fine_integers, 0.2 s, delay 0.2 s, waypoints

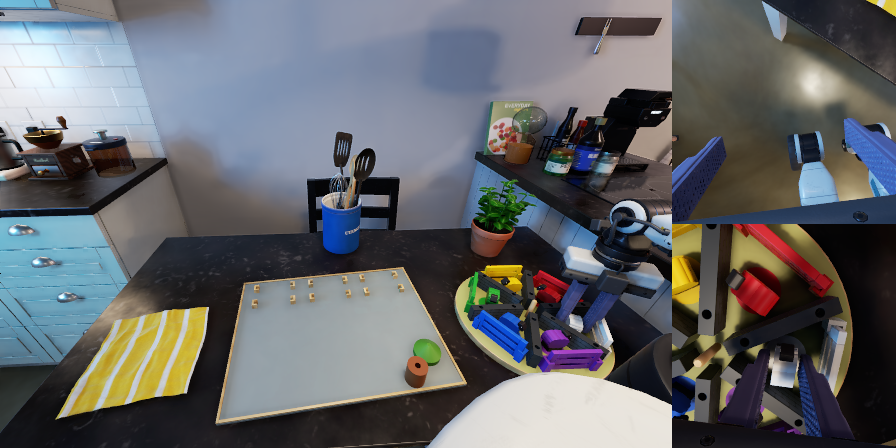R 88 -705 44, 0 0 -100, -94 -34 0, 31. L 396 194 200, 0 0 -100, 0 -100 0, 128. Base. Head -42 31. Camera 137 -60 526, 64 -57 -51, -67 -74 0
8844,-70451,4437,25697,-18028,-16,3115,39584,19402,20003,31408,11,-11,12800,0,0,0,-7340,5400

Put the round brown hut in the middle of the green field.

8844,-70451,5937,25698,-18049,44,3114,39495,19409,20019,31406,9,-9,12800,-1,1,-1,-7335,5401
